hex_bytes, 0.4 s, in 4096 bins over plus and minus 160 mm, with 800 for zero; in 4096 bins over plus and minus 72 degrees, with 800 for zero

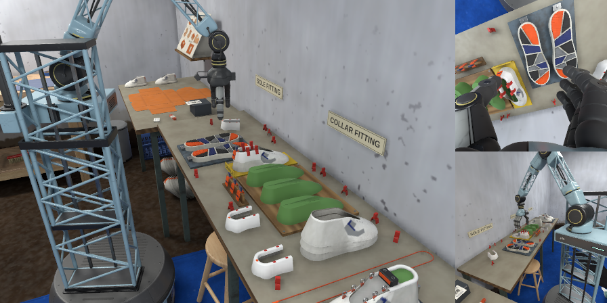R -44 480 1408, -1 100 0, 0 0 100, 119, tips 0 -72 176, 30 70 178, 0 70 179, -30 70 179. Base. Camera 717, -1 44 90, 100 3 0

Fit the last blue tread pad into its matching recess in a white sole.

done
